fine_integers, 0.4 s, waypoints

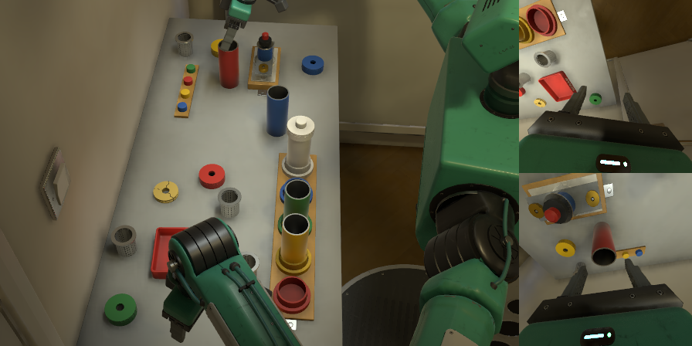R 641 -369 156, 34 6 -94, -17 98 0, 72. L 474 399 211, 17 -4 -99, 25 97 0, 71. Camera 267 815 1085, 15 -63 -76, -97 -24 1
64122,-36940,15622,-2433,27815,438,7219,47436,39861,21086,3772,29470,-314,7051

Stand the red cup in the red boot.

64076,-37047,11493,-2433,27817,442,7219,47436,39863,21082,3773,29471,-313,7051
